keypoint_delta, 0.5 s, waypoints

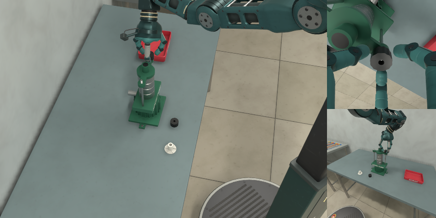R -52 1107 1102, 0 100 0, 10 0 100, 41, tips 0 -29 152, 25 14 152, -25 14 152. Base. Camera 1363, 0 79 61, 100 0 0

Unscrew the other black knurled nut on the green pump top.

R500500501466500510535500492t500499500i502501500m498501500 B500500500
